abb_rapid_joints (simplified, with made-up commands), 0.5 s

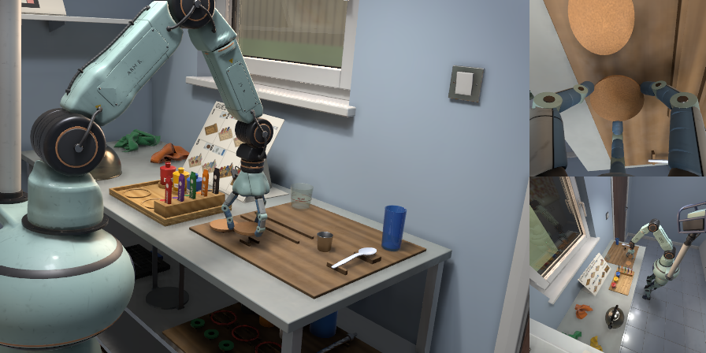R joints 5 33 115 1 28 34, 441 -42 55, 0 0 -100, 77 -64 0, 75, tips 0 -46 147, 39 22 146, -39 22 147. Torso joints 319. Base. Camera -398 -1020 560, 64 71 -28, 75 -66 5
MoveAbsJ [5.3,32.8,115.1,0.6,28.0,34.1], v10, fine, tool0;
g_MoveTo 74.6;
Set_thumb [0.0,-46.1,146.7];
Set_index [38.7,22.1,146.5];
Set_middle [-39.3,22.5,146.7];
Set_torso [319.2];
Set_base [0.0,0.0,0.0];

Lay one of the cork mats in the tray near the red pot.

MoveAbsJ [-4.9,22.0,115.4,-0.7,39.0,34.8], v300, fine, tool0;
g_MoveTo 59.9;
Set_thumb [0.0,-38.2,145.6];
Set_index [28.2,16.5,144.7];
Set_middle [-28.6,16.7,144.9];
